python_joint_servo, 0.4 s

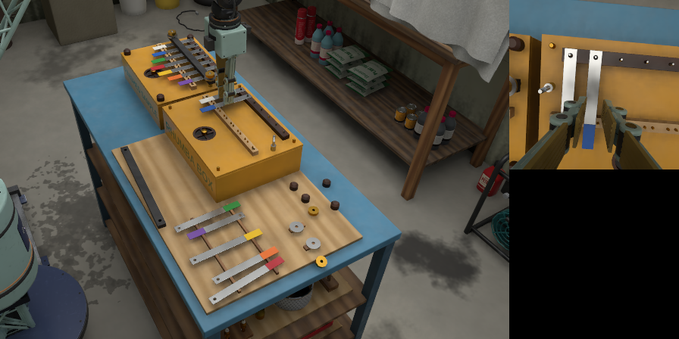R joints 4 33 93 0 55 -1, 826 -56 175, 0 0 -100, -5 -100 0, 27. Torso joints 17. Base. Camera 206 -1215 1072, 39 62 -68, 86 -51 3
arm.servo_j([0.070, 0.568, 1.619, -0.003, 0.953, -0.015])
arm.gripper.move(0.027)
torso.move(0.017)
base.move(0.000, 0.000, 0.000)

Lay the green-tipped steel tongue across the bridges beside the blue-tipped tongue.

arm.servo_j([0.148, 0.495, 1.669, 0.004, 0.978, 0.450])
